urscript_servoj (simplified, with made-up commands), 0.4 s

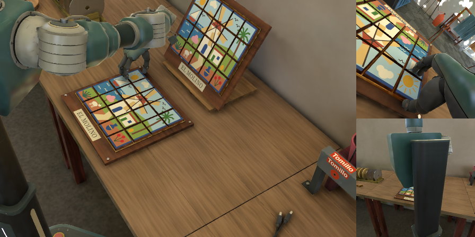R joints 68 14 -100 29 -52 93 46, 541 -99 857, -11 11 -99, -78 60 15, 62, tips 16 9 125, 24 86 126, 7 86 126, -10 42 57, -22 42 51. Torso joints 806. Base. Camera -566 -640 1848, 67 23 -71, 33 -95 1
servoj([1.1838, 0.2516, -1.7409, 0.5128, -0.9032, 1.6279, 0.8050])
rq_move(89)
set_thumb([0.016, 0.009, 0.125])
set_index([0.024, 0.086, 0.126])
set_middle([0.007, 0.086, 0.126])
set_ring([-0.010, 0.042, 0.057])
set_little([-0.022, 0.042, 0.051])
set_torso([0.806])
set_base([0.000, 0.000, 0.0000])

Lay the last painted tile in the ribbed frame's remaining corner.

servoj([1.3037, 0.3787, -1.7457, 0.8995, -0.9300, 1.5125, 1.0538])
rq_move(64)
set_thumb([0.015, 0.004, 0.125])
set_index([0.024, 0.090, 0.126])
set_middle([0.007, 0.090, 0.126])
set_ring([-0.010, 0.041, 0.064])
set_little([-0.022, 0.041, 0.057])
set_base([0.000, 0.000, -0.0001])
